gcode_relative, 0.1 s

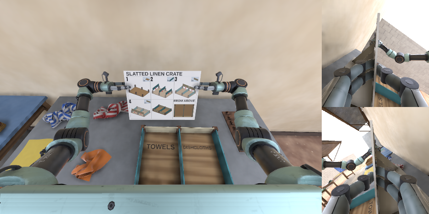R 595 -205 318, 1 100 0, 87 -1 -50, 0, tips 0 -7 145, 12 6 146, -12 6 147. L 596 183 319, 0 -100 0, -87 0 50, 0, tips 0 6 145, 12 -7 146, -12 -7 146. Base. Head 0 52. Camera 129 -2 732, 61 0 -79, 0 -100 0

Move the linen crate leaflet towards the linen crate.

T1 G91 G1 X-0.1 Y-0.6 Z-0.1
T2 G91 G1 X-0.2 Y-0.4 Z0.1
M100 (base) 5.6 -13.3 -0.2
